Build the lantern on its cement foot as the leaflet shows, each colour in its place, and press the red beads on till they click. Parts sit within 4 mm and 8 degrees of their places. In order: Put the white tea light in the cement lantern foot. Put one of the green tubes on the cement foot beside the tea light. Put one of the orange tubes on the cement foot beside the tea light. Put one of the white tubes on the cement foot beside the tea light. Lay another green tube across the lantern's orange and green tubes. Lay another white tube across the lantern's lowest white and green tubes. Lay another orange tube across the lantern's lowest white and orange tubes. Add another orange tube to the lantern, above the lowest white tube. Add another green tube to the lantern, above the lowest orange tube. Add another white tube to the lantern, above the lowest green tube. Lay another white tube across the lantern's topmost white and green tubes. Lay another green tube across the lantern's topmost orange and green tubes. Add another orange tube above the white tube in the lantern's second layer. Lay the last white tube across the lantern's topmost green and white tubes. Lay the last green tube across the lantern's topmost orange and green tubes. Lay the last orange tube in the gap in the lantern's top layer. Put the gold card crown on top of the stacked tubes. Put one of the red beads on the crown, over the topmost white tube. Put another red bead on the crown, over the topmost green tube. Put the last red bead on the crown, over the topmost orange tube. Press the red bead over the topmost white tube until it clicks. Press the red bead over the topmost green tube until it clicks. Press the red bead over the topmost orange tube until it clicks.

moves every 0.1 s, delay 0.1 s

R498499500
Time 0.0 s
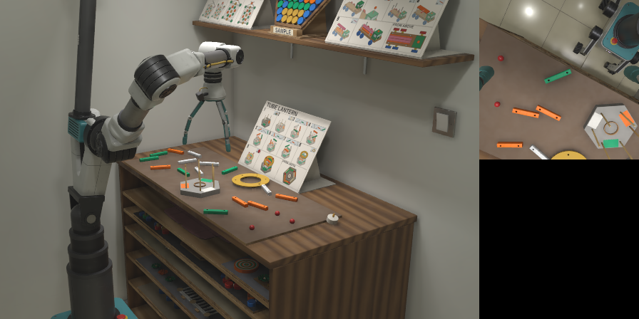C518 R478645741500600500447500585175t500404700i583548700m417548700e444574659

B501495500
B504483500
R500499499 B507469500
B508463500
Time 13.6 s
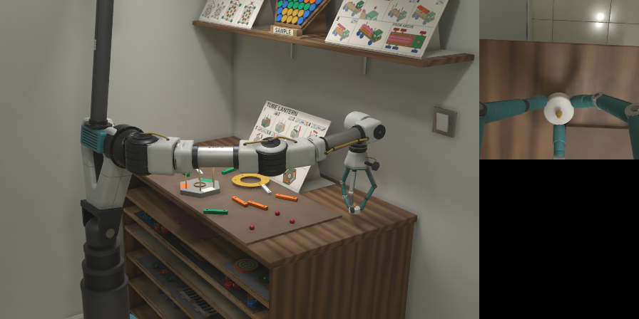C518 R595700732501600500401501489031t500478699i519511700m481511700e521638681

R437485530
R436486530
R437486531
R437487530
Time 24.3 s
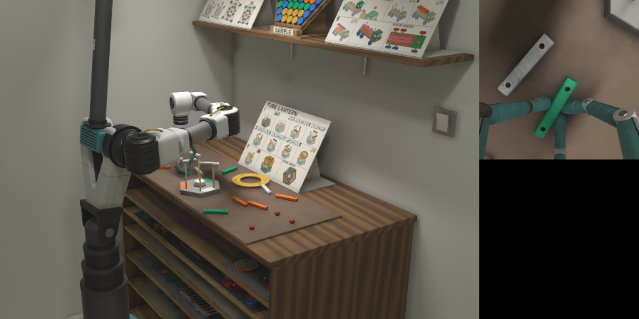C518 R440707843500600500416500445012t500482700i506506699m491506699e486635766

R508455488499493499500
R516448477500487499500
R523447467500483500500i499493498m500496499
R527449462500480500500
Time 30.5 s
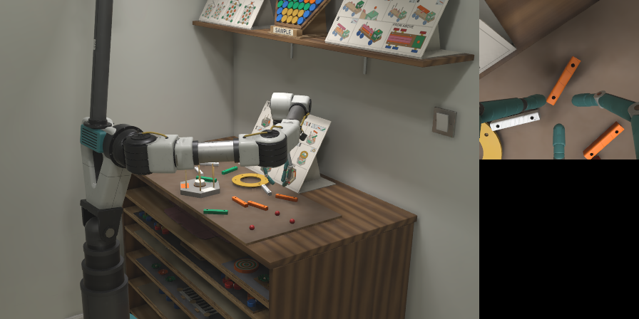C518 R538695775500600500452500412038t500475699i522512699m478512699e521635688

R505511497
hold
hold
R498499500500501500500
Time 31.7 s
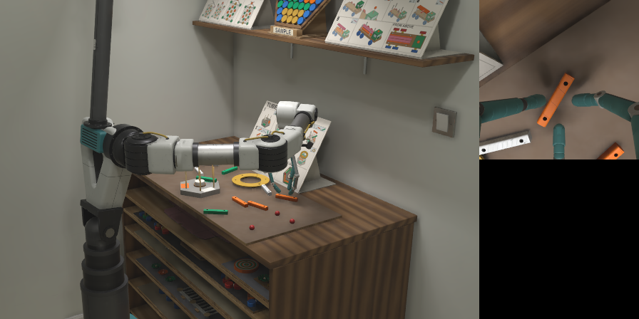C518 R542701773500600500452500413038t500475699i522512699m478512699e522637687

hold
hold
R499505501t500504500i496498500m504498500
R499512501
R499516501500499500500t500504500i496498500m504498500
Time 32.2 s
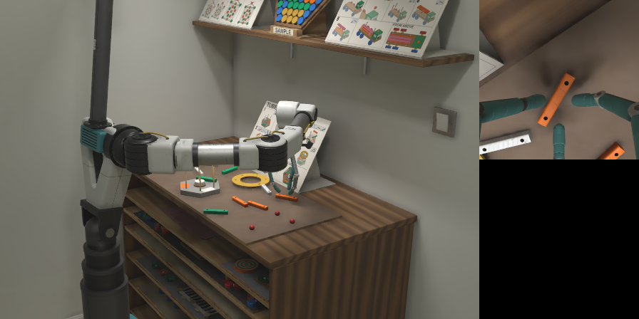C518 R542701773500600500452500413035t500476699i521512699m479512699e522637687

R499515500t500504500i496498500m504498500
R499511500i496498500m504498500
R499507500t500503500i496498500m504498500
Rt500503500i496498500m504498500
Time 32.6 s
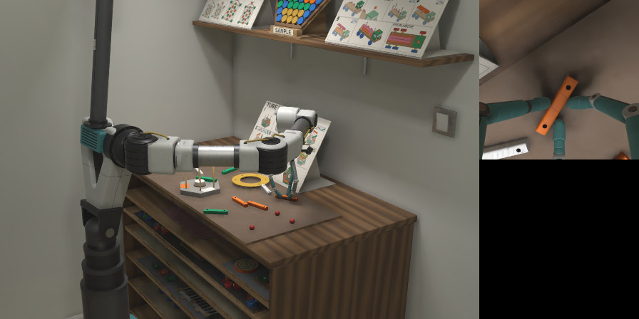C518 R542706773500600500452500412023t500482699i515509699m485509699e522639687

Rt500504500i496497500m504497500
Rt500498500i496497500m499499500
Rt500498500i496496500
Ri495496500
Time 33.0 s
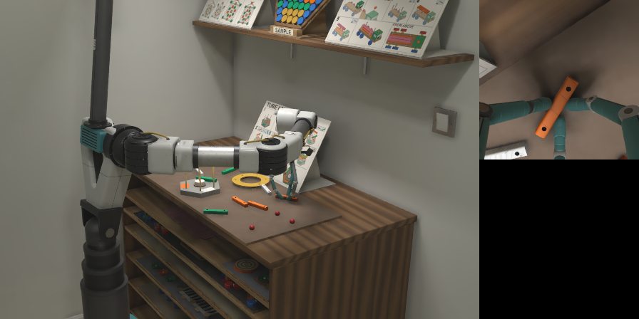C518 R542707773500600500452500412018t500482699i512508700m487508700e522640687

R498496500t500502499i499498499m503499499
R497484500t500506498i495497497m507496497
R495470501500498500500i496497497m507496498
R486464503500492500500t500505499m503497499
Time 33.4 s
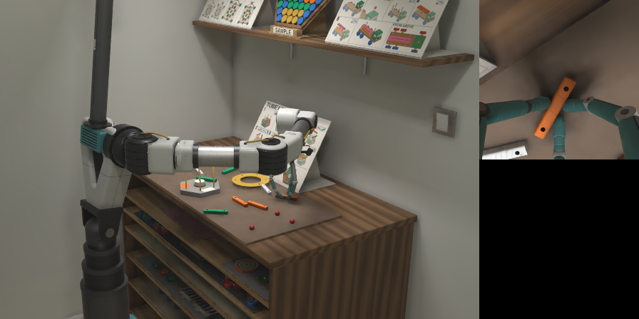C518 R542706773500600500452500412015t500481699i509506699m489507698e522640687

R476468506500485500500i499496499m500498500e500486503
R469475508500479500500
R466481509500477500500m500497500
R465484509500476500500
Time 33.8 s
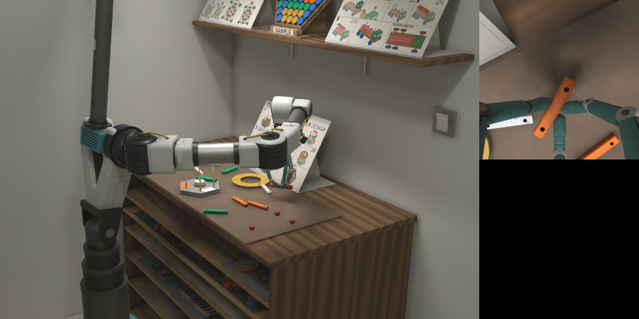C518 R536696775500600500465500406013t500482699i507506698m491506698e522635688

R464485509500476500500t500504499i497496499m503498499
R464485509500476500500
R464485509499477500500
R465485509500477501500
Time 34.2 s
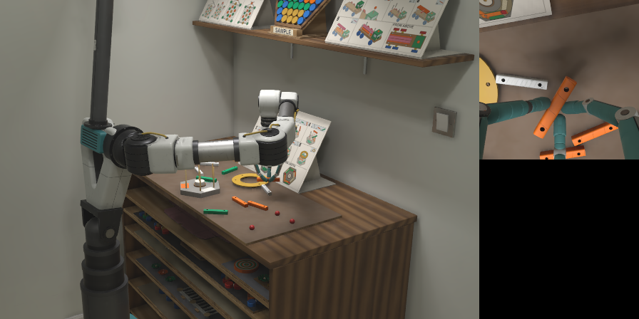C518 R525691778501600500493500400013t500482699i507506698m491506698e522633690

R464485509500476501500
R465485509500476501500
R465485509500476500500m501497499
R465485509500477500500
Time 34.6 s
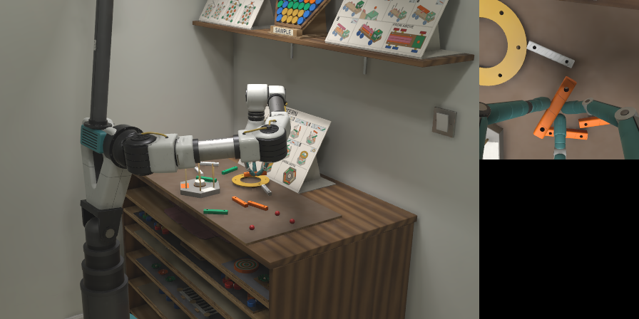C518 R513686781500600500520500402012t500482699i507506698m492506698e521631694

R464485509500477500500
R464485509500477500500
R464485509499476500500
R465486509499476500500e497489516
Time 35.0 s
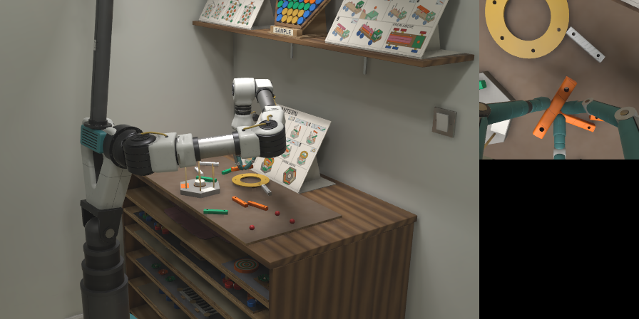C518 R501682784500600500546500411012t500481699i506506698m491506698e521629700

R464487509500476500500e495479514
R464489509500477500500e495481514
R463492509500477501500m502498499e495487517
R463495509500477501500e496496519
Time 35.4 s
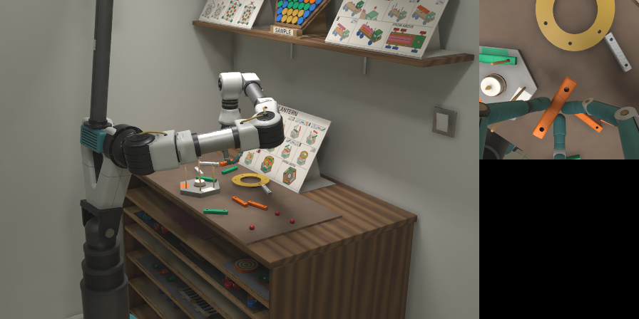C518 R490677787501600500569499428012t500481699i506506698m491506698e519623706

R464496510500476501500
R463497509500476500500
R462498509500476500500
R462499509500477500500
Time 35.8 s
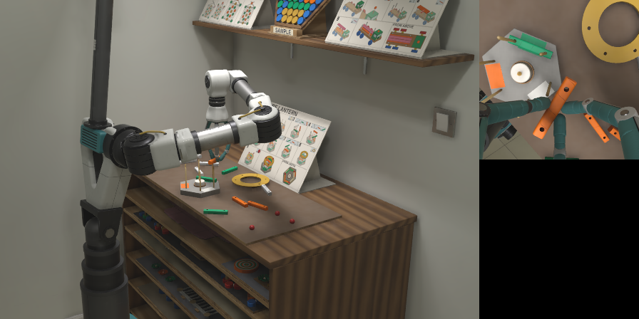C518 R478676790500600500586500450012t500481699i506506698m492506698e518621713

R462499510500477500500
R462499510500476500500
R462499510500476500500
R462499509500476501500
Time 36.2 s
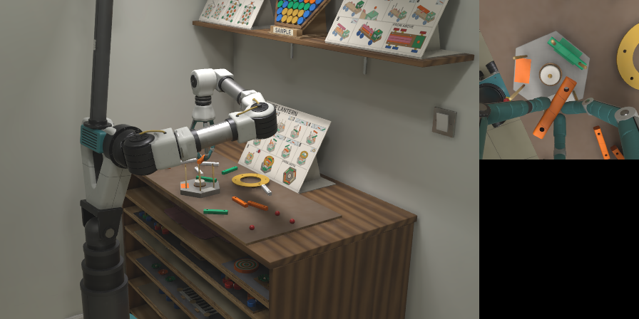C518 R465676793501600500597499475012t500481699i506506698m492506698e515621723

R463501509500477501500
R468508508500480500500
R474515506500485500500
R484514504500491500500
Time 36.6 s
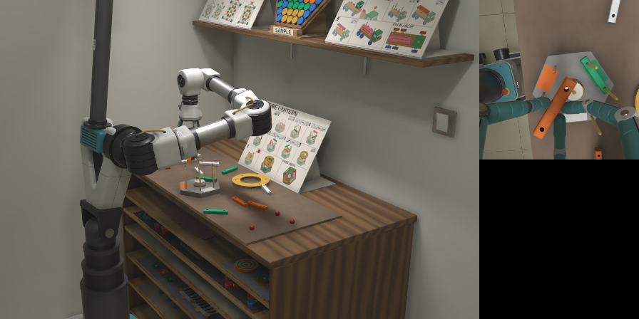C518 R453677796500600500600500502012t500481699i506506698m492506698e511622732

hold
hold
R498500500
R498499500
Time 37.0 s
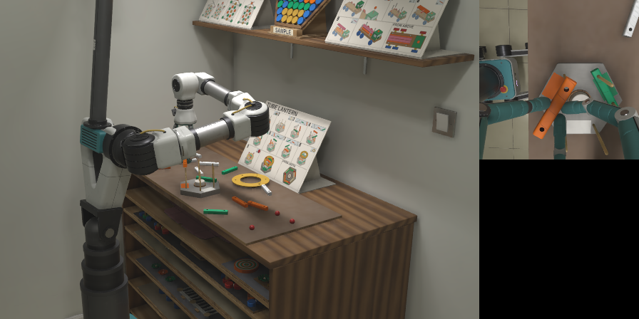C518 R450681797500600500599500510012t500481699i506506698m492506698e510624735

hold
R499500500
R499501500500499500500
R500504501
R499507501
R499510500
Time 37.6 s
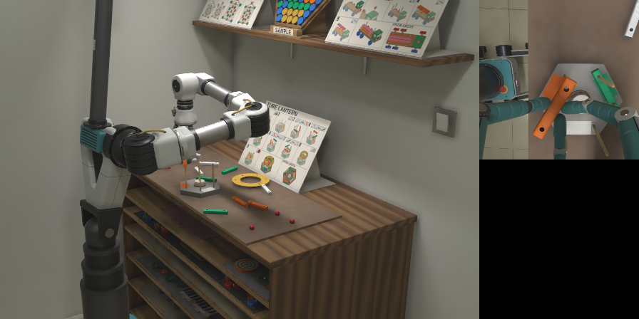C518 R450681797500600500599500511012t500481699i506506698m492506698e510624735

R499513500
R499518500
R499526500e503512497
R498534500
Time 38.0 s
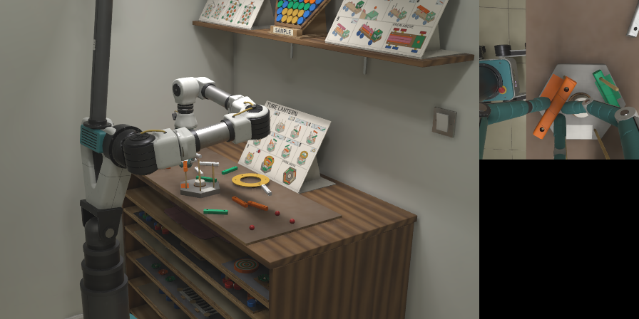C518 R450686797500600500599500511012t500481699i506506698m492506698e511627735

R498538500
R498535500
R499527500
R499518500
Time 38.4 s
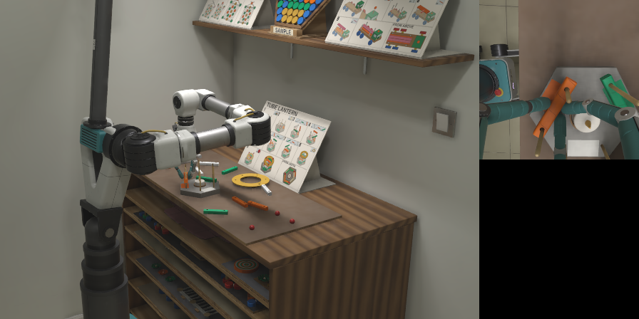C518 R450698797500600500599500511012t500482699i506506699m492506698e511632734

hold
hold
hold
hold
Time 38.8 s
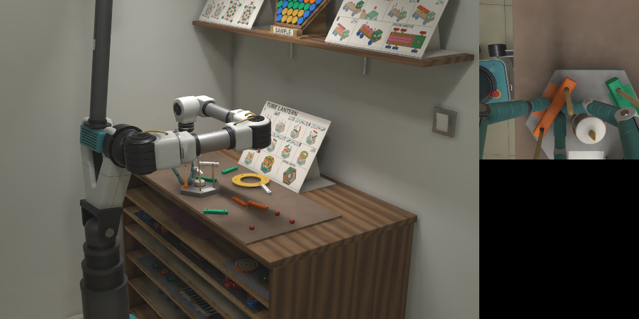C518 R450703797500600500599500511012t500481699i506506698m492506698e512635734

R498500500t500502500i499498500m501499500
Rt500501500i500500501m500500501
Rt500499500i501500500m499500500
Rt500498499i502501499m498501499
R499500500t500497499i502501499m498501499
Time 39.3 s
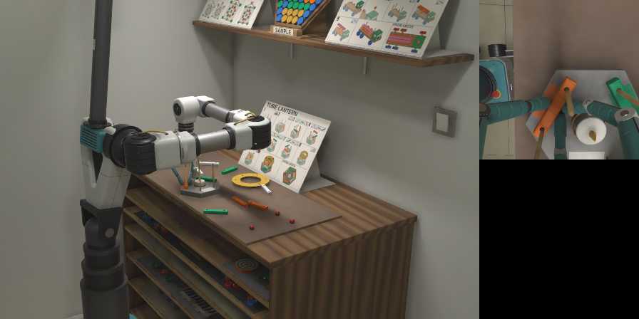C518 R450703797500600500599500511014t500480699i507507699m491507698e512635734

R499497500t500497500i503501500m497501500
R499485500t500493501i511505501m490505501
R499468500t500495501i512505501m490505502
R498451500t500499500
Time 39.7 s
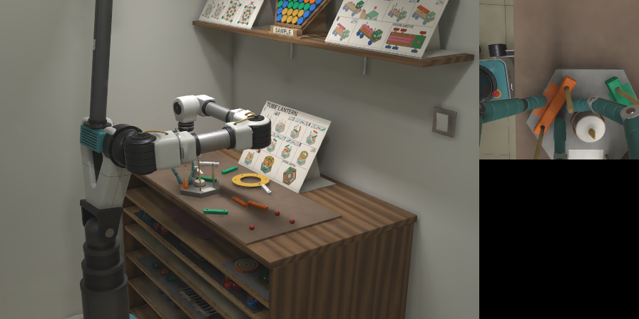C518 R450700797500600500599500511030t500474699i515510699m484510698e512635734

R498440502i504501500m497501501
R500441512500498499500m498500500
R503450526500496499500i501500500
R506468544500494499500
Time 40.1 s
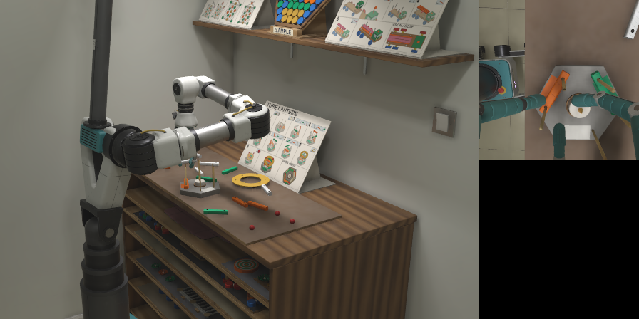C518 R450682799500600500599500512037t500474699i521512699m479512700e510625735

R508485557500493500500
R510499565500492500500
R510509566500491500500
R510520563501491499500
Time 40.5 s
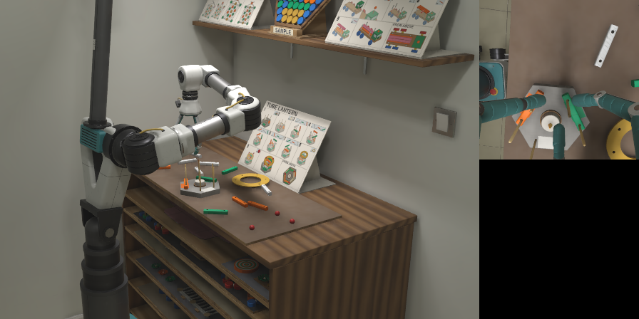C518 R453677818500600499598501520038t500474699i521512699m478512700e504622745

R509531559501491499500
R509540554501491499500
R508546549501491499500
R506547538501493499500
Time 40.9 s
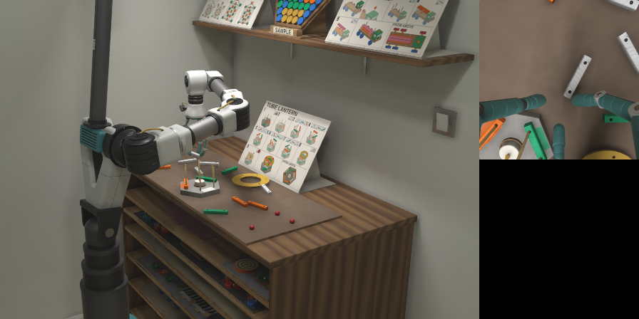C518 R457687838500600499595501530038t500474699i522512699m478512700e495626757

R504543525
R501529513502498500500
hold
hold
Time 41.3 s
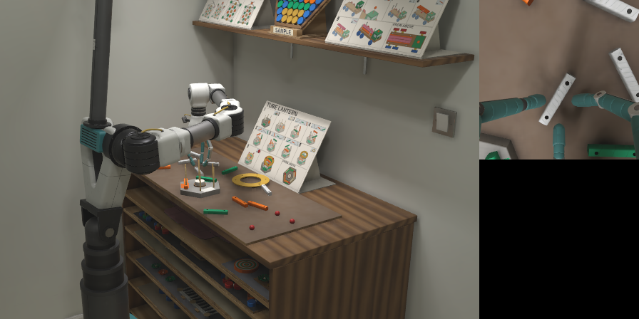C518 R458700846500600499594500535038t500474699i522512699m478512700e490633763

hold
R499500500
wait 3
R499500499
hold
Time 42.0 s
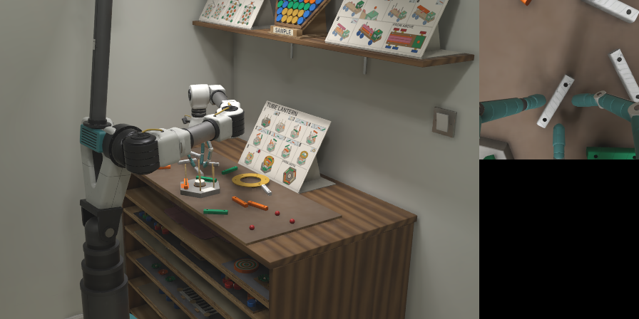C518 R458701846500600500594500535038t500474699i522512699m478512700e490634763

hold
hold
hold
R499505500t500504500i496498500m504498500
R499512499
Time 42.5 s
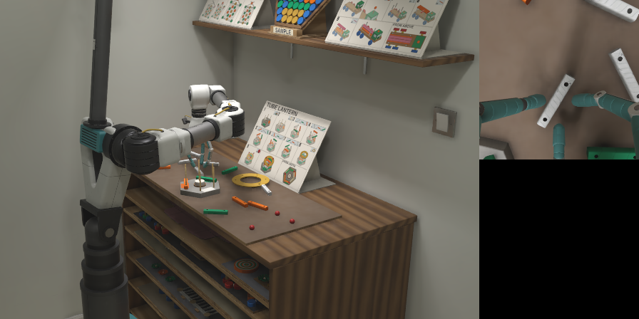C518 R458701846500600500594500535037t500475699i521512699m478512700e490634763

R498516499t500504500i496498500m504498500
R498516499t500504500i496498500m504498500
R499511500500500499500t500504500i496498500m504498500
R499507500t500504500i496497500m504497500
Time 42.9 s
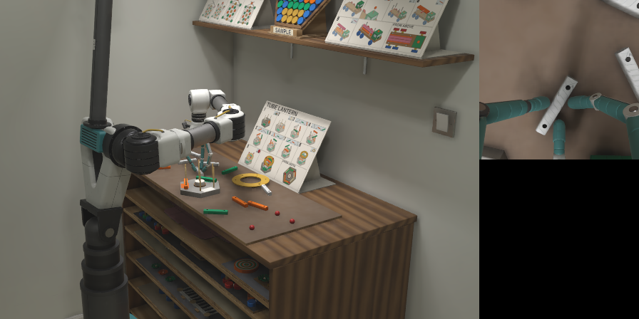C518 R458706846500600500594500535024t500481699i516509699m484509699e491637763

R499503500t500504500i496497500m504497500
Rt500499500i496497500m504497500
Ri496497500m499500500
Ri495497500
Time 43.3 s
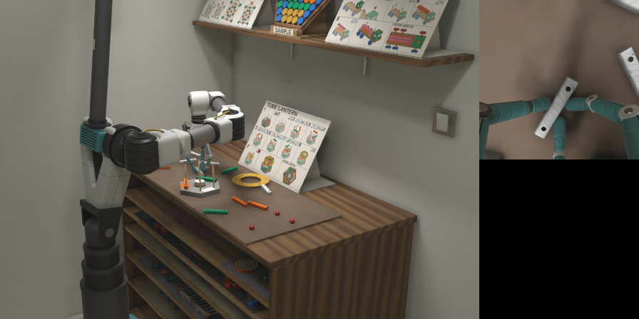C518 R458708846500600500594499535018t500481699i512507700m488507700e491637763

Rt500503500i498498499m503498499
R498497500t500507498i496497497m509495497
R499484499
R499470498500502500500i496496498m504496499
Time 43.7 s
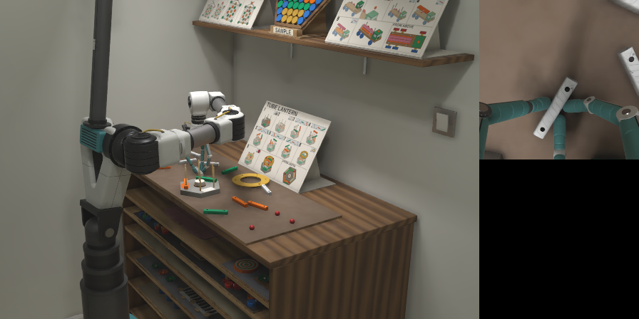C518 R458707846500600500594500535014t500482699i509507699m491506698e491637763

R500459490500508500500t500505499i497495499m501496500
R502456482500514500500
R503459475500519500500i498495499
R504462473500522500500
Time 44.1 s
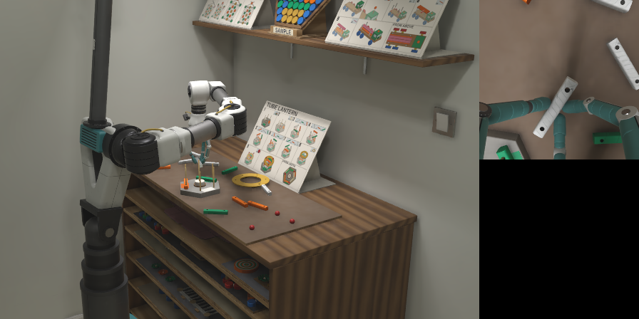C518 R459695842500600500597500526013t500482699i508506699m491506699e492632761

R503466472499523500500
R504467471499524500500
R504471470499524500500i499495499m500496499
R504474468500523500500
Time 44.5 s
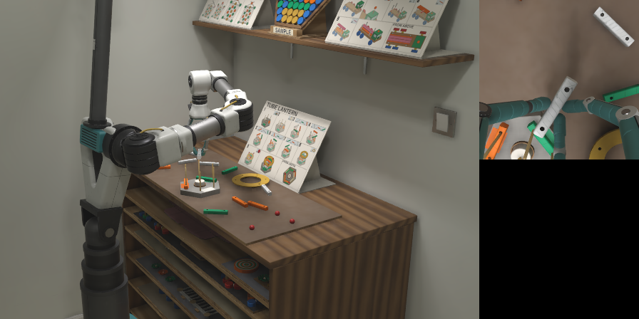C518 R461683833500600500600500499013t500482699i508506699m491506699e498625754

R505480465500523500500e517489474
R506485463500523500500e518490471
R506490461499523500500
R506495459499523500500
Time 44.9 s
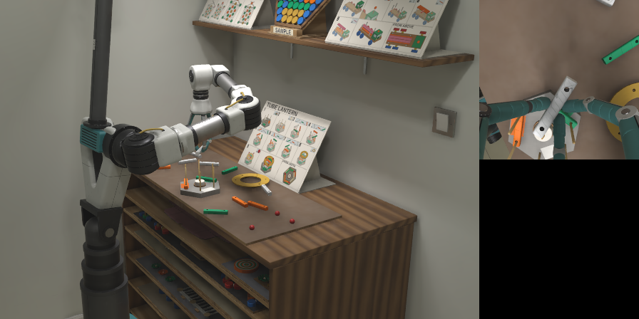C518 R463677821501600501596500472013t500482699i509506699m491506699e504621745

R506498458499523500500
R506499457499524500500
R506499457499524500500
R506499457500523500500
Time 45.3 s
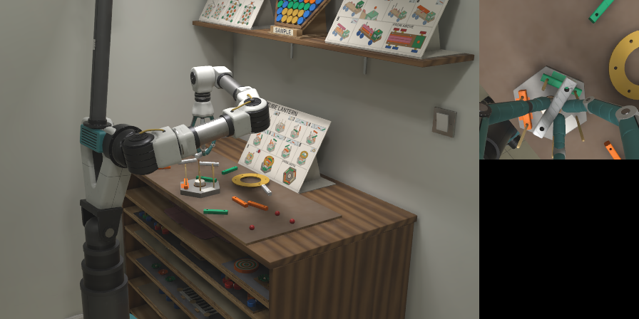C518 R466676806501600500585500447013t500482699i509505699m491506699e510620733

R507499458500523500500
R506500459500522500500
R505507464499520501500
R503514472499515501500
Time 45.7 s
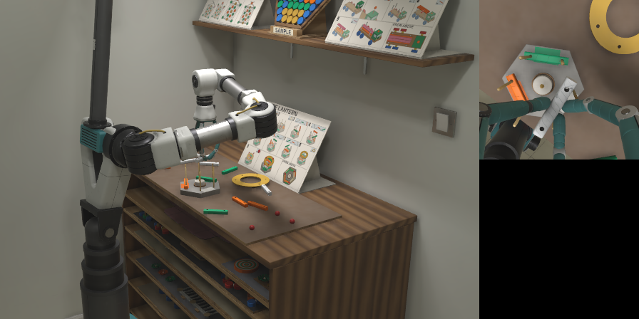C518 R469676792501600501567500426013t500482699i509505699m491505699e515620721

R501514483499509500500
R500508493499504500500
hold
hold
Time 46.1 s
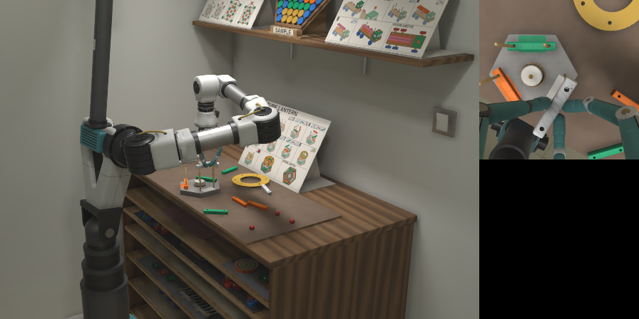C518 R470680786500600500559500419013t500482699i509505699m491505699e518623714

hold
R499501500
R500503500
R500506500500499500500
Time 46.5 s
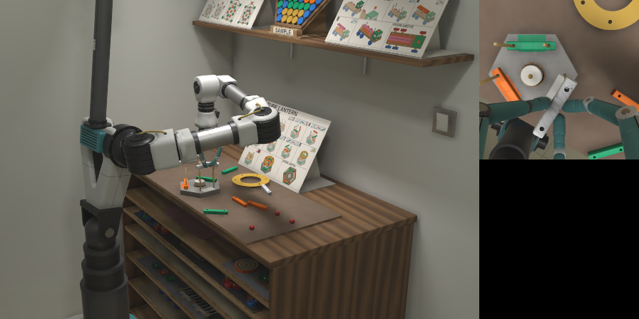C518 R470681786500600500559500419013t500482699i509505699m491505699e518623714

R499509500
R499511500
R499514500
R499521500
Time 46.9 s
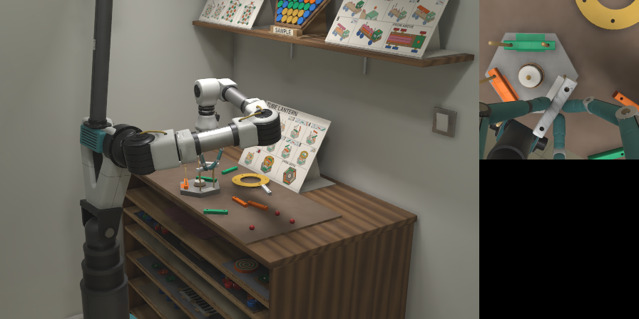C518 R470684786500600500560500420013t500482699i509506699m491505699e518625714

R498530500e503513496
R499536500
R499538500
R499531500
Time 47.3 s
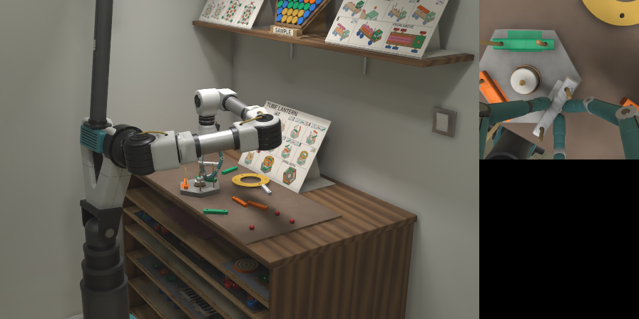C518 R470694786500600500560500420014t500482699i509506699m491506699e519629713

R498524500
R499512500
hold
R499501500
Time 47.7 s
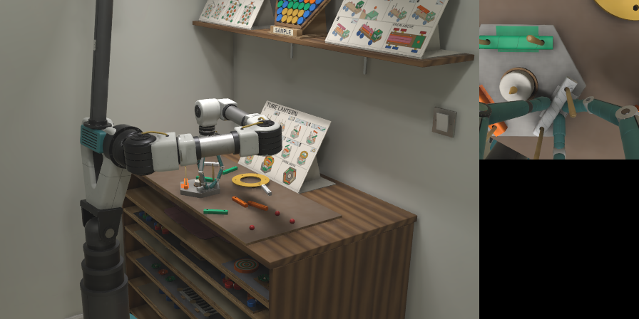C518 R470702786500600500560500420014t500481699i509506699m491506699e519633713

hold
hold
hold
Rt500503499i499498500m500498500
